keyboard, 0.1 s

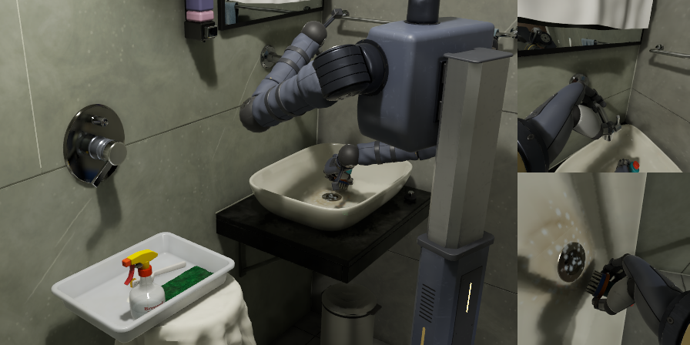R 291 845 1998, 48 70 54, -77 4 63, 46, tips 15 16 124, 21 78 125, 4 77 125, -12 72 121, -27 74 109. L 180 410 1956, 39 74 55, 59 26 -77, 20, tips 15 -23 124, 16 -72 126, 6 -43 74, -10 -40 66, -22 -39 59. Base. Camera 1622, 0 38 93, 100 0 0

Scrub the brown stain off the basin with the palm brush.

R> i2 l2 x15 L> x1
